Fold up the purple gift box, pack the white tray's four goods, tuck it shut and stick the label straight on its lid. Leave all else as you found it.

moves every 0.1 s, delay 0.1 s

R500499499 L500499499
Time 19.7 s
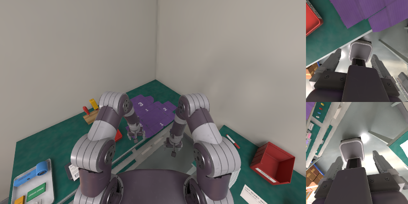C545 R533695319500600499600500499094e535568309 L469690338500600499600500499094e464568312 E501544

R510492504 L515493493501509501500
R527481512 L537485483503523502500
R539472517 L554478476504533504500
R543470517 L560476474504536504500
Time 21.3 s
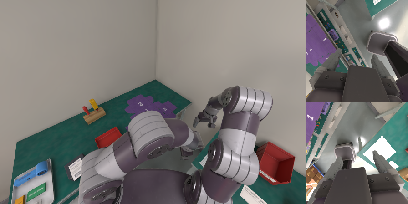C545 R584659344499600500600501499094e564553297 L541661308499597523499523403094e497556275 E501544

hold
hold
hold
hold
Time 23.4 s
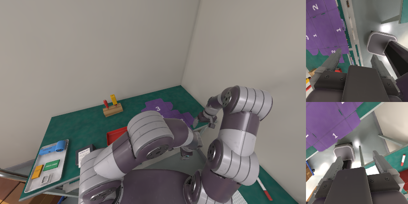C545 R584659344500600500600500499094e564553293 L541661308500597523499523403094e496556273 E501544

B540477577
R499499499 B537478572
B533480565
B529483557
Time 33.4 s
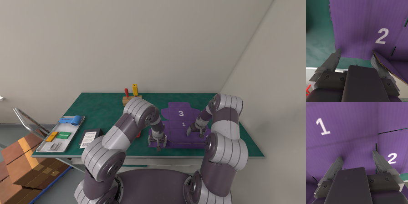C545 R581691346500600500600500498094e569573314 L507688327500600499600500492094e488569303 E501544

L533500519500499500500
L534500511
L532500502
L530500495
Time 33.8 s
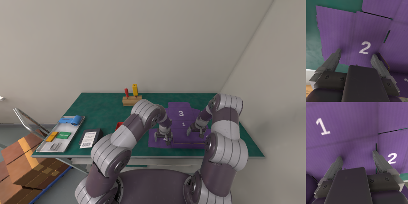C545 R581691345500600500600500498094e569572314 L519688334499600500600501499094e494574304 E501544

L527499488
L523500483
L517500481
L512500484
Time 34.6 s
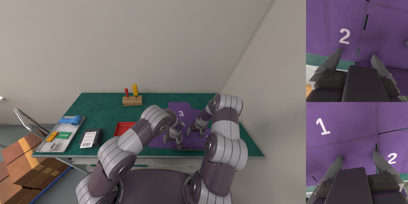C545 R581691346500600500600500498094e569573314 L533687331500600500600500499094e501576301 E501544

L488498563503500498500
L483497565506500497500
L481501562508500497500
L483505554508500497500
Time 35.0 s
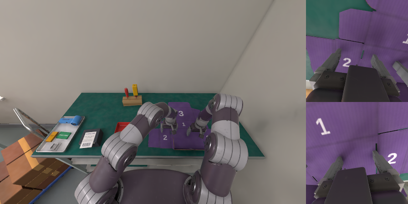C545 R581691345500600500600500498094e569572314 L528686355502600504600498499094e496584312 E501544

L489509533
L496509513503500499500
L500509502
L500506500
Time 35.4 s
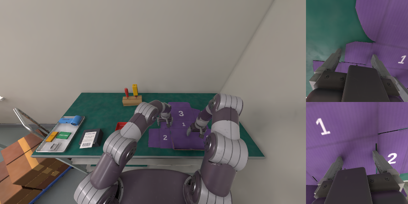C545 R581691345500600500600500498094e569572313 L524689370505599510600495499094e492590318 E501544

L500506500
hold
hold
L505503499500501499500
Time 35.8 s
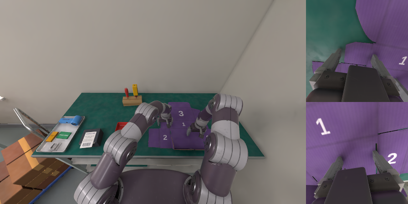C545 R581691346500600500600500498094e569573314 L524689371504599511600496499094e492591318 E501544

L509500498
L511500498500501498500
L508500499
L505499499
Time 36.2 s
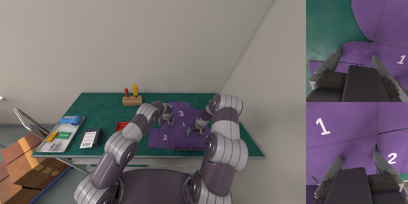C545 R581691345500600500600500498094e569572314 L526689370504599511600496498094e494591317 E501544

L504498500
L504494500
R499510499 L505490500
L506486500
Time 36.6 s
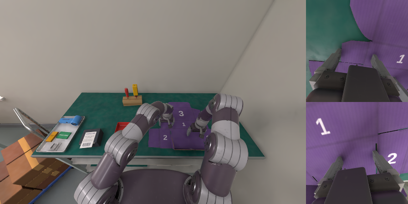C545 R581691345500600500600500498094e570572314 L527688370504599511600496498094e494591317 E501544

L506484500
L506482500
L508481500
L510483500
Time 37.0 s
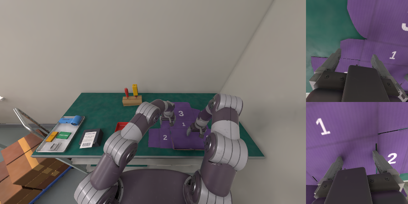C545 R581691346500600500600500498094e569573314 L529682370505599511600495498094e494587316 E501544

L509486500
L496497501
L483510501
L481524501
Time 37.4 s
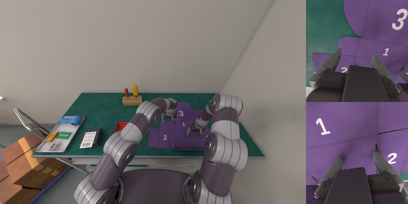C545 R581691346500600500600500498094e569573314 L531677370505599511600495498094e494585315 E501544

L487531500
L493526500
L497515500
L500506501
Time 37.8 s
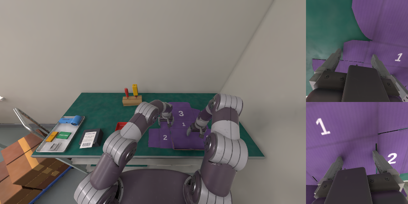C545 R581691345500600500600500498094e569572314 L525687370506599511600495498094e493589317 E501544

hold
hold
hold
L500494500
L500490500
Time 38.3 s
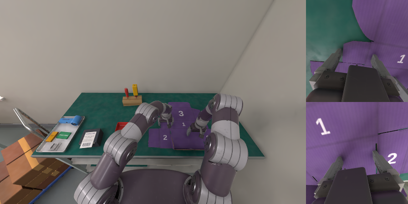C545 R581691346500600500600500498094e569573314 L525689370506599511600495498094e493590318 E501544

L499492500
L497500500
L497506500
L499509500
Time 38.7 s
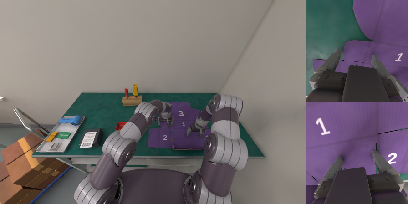C545 R581691346500600500600500498094e569573314 L525686370506599511600495498094e492588317 E501544

L500509500
L500507500
hold
hold
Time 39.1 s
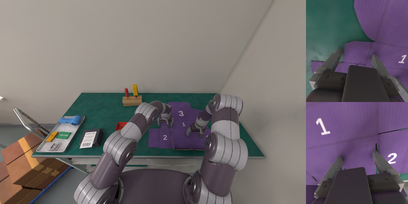C545 R581691346500600500600500498094e569573314 L525689370505599511600495498094e493590318 E501544

L504502500
L507501499
L510500499
L510500499
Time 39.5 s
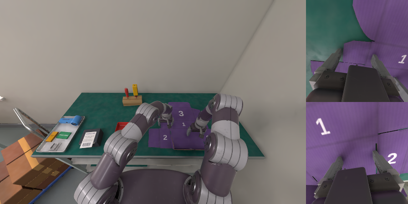C545 R581691346500600500600500498094e569573314 L526689370505599511600496498094e494591318 E501544

hold
L506498500
L506494500
L507490500
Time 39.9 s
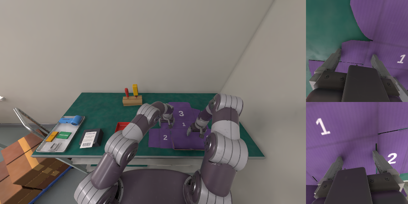C545 R581691345500600500600500498094e570573314 L527689369504599511600496498094e495591317 E501544

L508486500
L510483500
L512482500
L514482500
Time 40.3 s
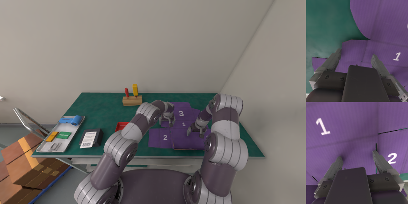C545 R581691345500600500600500498094e570573314 L528684369504599511600497498094e495588316 E501544

L517483500
L515487500
L501499500
L486512501
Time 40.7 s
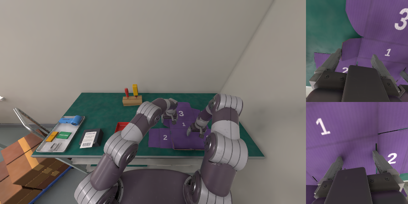C545 R581691346500600500600500498094e570573314 L532676369503599511600497498094e496586315 E501544

L482524501
L486530501
L493525500
L498515500
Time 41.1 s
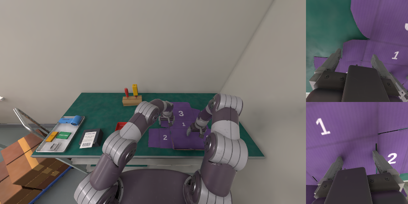C545 R581691346500600500600500498094e569572314 L526685369505599511600495498094e493588317 E501544

L500506500
hold
L500500500
hold
hold
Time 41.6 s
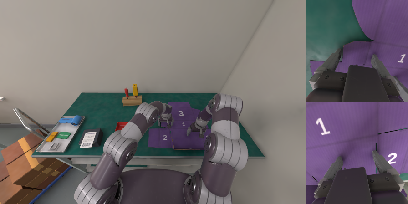C545 R581691346500600500600500498094e569573314 L525689369506599511600495498094e493590317 E501544

hold
L504498500501501500500
L507496500502501500500
L508491500503500500500
L506486500503499500500
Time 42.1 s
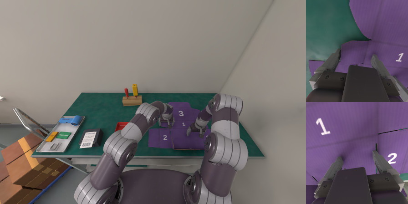C545 R581691346500600500600500498094e569573314 L527688369506599513600495497094e494589317 E501544

L507482500503500500500
L509482500503500500500
L511483500503500500500
L514484500503500500500
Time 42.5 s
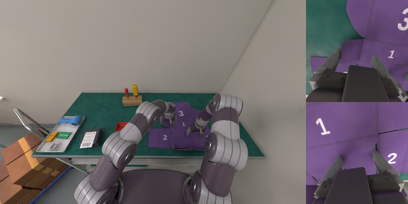C545 R581691346500600500600500498094e569573314 L530681369505598518600495497094e495585314 E501544

L516486500
L518488500
L520491500
L521495499
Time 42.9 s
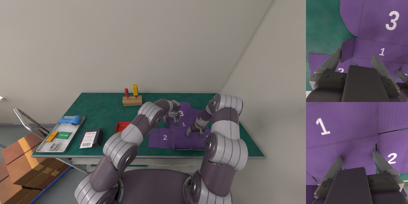C545 R581691346500600500600500498094e569573314 L537675369505598520600495497094e497583312 E501544

L521498500
L522499500500501499500
L522498500500501495500
L521496499500502491500
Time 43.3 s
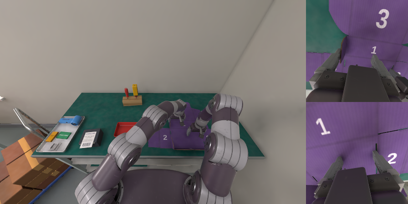C545 R581691346500600500600500498094e569572314 L546674369506598520600495497094e501588311 E501544

L520499499500502489500
L520503499500502489500
L519509499500502489500
L517512499500502489500
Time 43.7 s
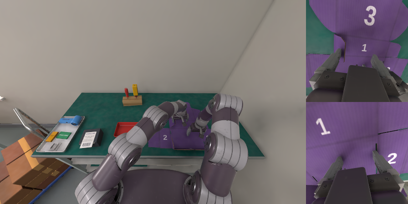C545 R581691346500600500600500498094e569573314 L555674368521596519598480494094e502588311 E501544

L512514500500502490500
L509515500500502491500
L506515500
L503514500
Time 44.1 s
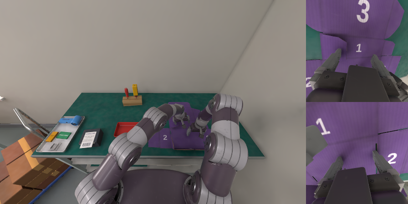C545 R581691346500600500600500498094e569572314 L560680368534592518594467491094e502592312 E501544

L502508500
hold
hold
R499491498 L500501500500500499486
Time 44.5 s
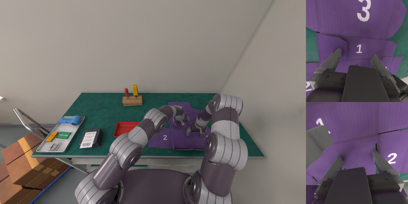C545 R581691346500600500600500498094e569573314 L560682368534592518594467491094e502595313 E501544

R501471497 L500500500500500500500
R512451493 L497490500500499502500
R524445484 L493480495499499505500
R534453470500499500500 L489483469495499512500
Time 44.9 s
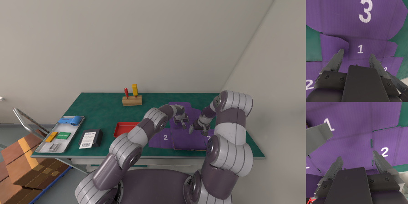C545 R584678342500600500600500499094e568564307 L559680367532593518595469492080e501593311 E501544

R538466459 L488496443490498519500
R540479451499496499500 L488517438487498521500
R541489447499492499500 L487534448487498519500
R540498446499489499500 L490534470491499512500
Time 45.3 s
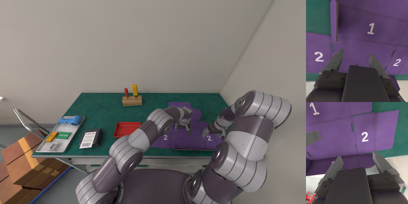C545 R599666327500600501600500503094e573554293 L555682348508600505600493497080e506588305 E501544

R539503445499488499500 L495522489
R537510446499489499500 L499513498499500501500
R534519449499493499500 L499511499
R523538464499503499500
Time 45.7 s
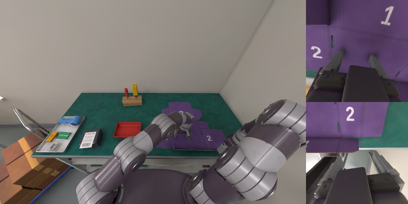C545 R616669305499600501598500519094e582553282 L553689343499600500600501498080e510595305 E501544

R511552482499512499500
R504546501499515499500
R503528515499513499500
R502513525500508499500
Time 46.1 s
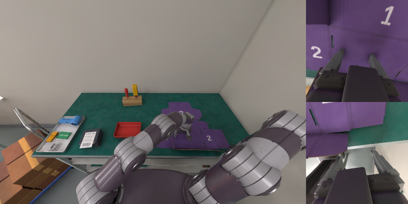C545 R620686300500600500600500504094e594564283 L553689344499600500600501498080e510596305 E501544

R502505531
R505501535 L499511498
R507500537500500500500
R503499537
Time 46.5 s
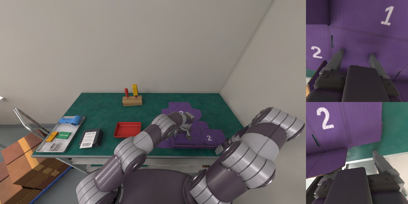C545 R622689313500600500600500499094e595569291 L554689344499600500600501498080e510596305 E501544

R494499536
R482499534
R472500529
R467500520
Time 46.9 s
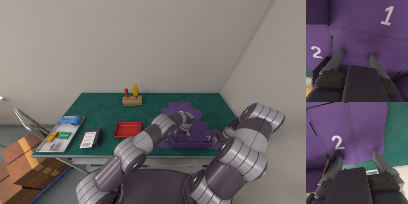C545 R618689327500600500600500499094e592573299 L553689344499600500600501498080e510596305 E501544

R466500511
R469500502
R470500496
R473500489
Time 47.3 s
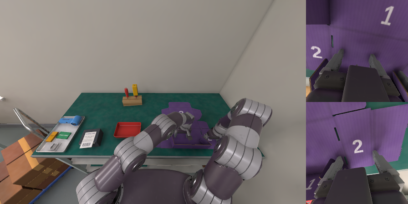C545 R605689331501600500600499499094e584571303 L554689343499600500600501498080e510596305 E501544

R476500484
R482500481
R488499484
R494497501
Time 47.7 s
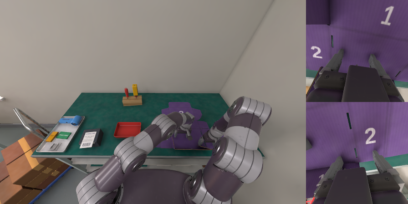C545 R596689324501600500600499499094e580567302 L554689344499600500600501498080e510596305 E501544

R500495522
R505497544
R508498558500500501500
R512498564500500502500
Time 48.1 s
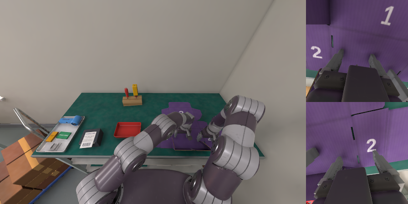C545 R597688336500600500600500499094e578568305 L554689344499600500600501498080e510596305 E501544

R516497563500500503500
R519500560501500503500
R517505553501500503500
R511509534
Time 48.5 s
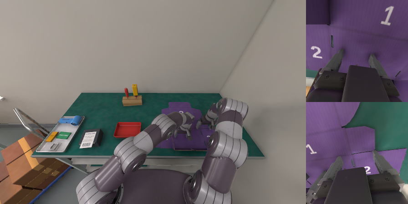C545 R603688361496600499600504499094e580581315 L554689343499600500600501498080e510596305 E501544

R505510513
R501508502
R500506500
R500505500
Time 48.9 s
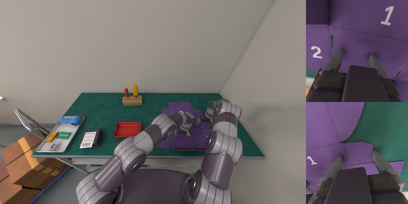C545 R605691367495600499600505499094e582590320 L554689344499600500600501498080e510596305 E501544

hold
hold
R500498500
R500493500
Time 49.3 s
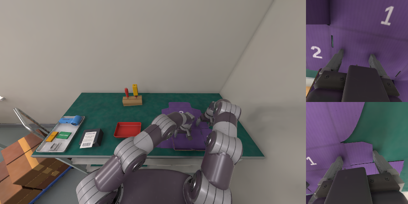C545 R605691367496600500600504499094e582590320 L554689344499600500600501498080e511596305 E501544

R503491500
R505494499500499501500
R504500500
R501507500
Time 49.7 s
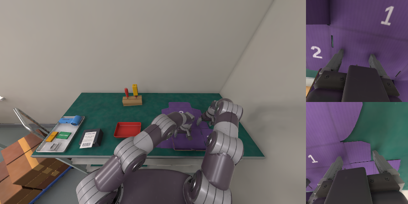C545 R606688367495600500600505500094e583588319 L554689343499600500600501498080e510596305 E501544

R499508500
R499506500
R500503500
hold
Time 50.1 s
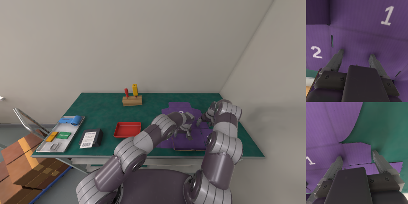C545 R606691367495600499600505500094e583591319 L554689343499600500600501498080e510596305 E501544

hold
R497500500
R494500501
R492500501
R492499500
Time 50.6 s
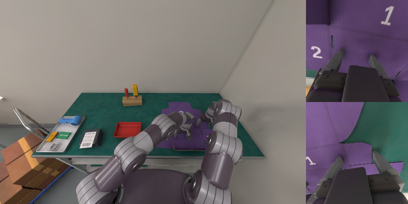C545 R605691367495600500600505500094e582590320 L554689343499600500600501498080e510596305 E501544

R492499500
R492498500500500501500
R492495499
R492491499
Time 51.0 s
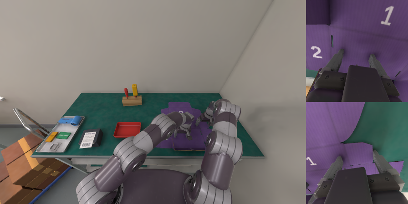C545 R604691367497600500600503499094e581589320 L553689344499600500600501498080e509595305 E501544

R491488499
R489485499
R487484499
R485484499
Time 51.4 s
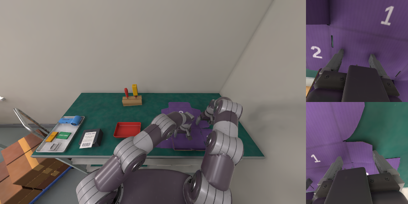C545 R603685367497600500600503499094e579585319 L553689344499600500600501498080e509595305 E501544

R483485499
R485489499
R498500499
R513513499
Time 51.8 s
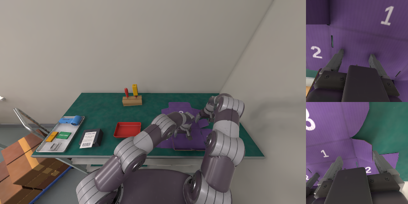C545 R600678367498600500600502499094e577579317 L554689344499600500600501498080e510596305 E501544

R517525499
R513530500
R506526500
R502515500
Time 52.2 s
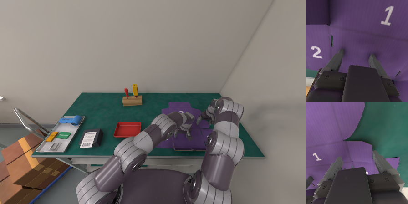C545 R605687367495600499600505499094e582587319 L554689343499600500600501498080e510596305 E501544

R500506500
hold
hold
hold
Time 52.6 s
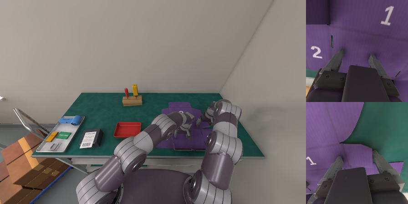C545 R606691367495600500600505499094e582590319 L554689343499600500600501498080e510596305 E501544

hold
hold
R501500500
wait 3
R496498500502500500500
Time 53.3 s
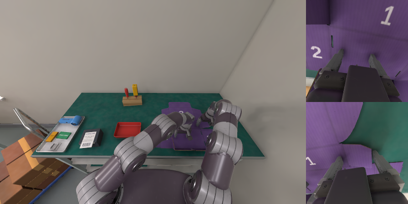C545 R606691367495600500600505499094e583591319 L554689343499600500600501498080e510596305 E501544

R492495500503500500500
R492490500503500500500
R493486500503500500500
R493483500503500500500
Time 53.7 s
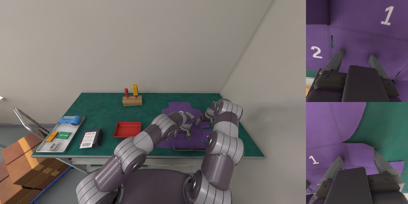C545 R604689367495600503600505499094e581587318 L554689343499600500600501498080e510596305 E501544

R491481499503500500500
R488482499503500501500
R486484500503500501500
R484486500
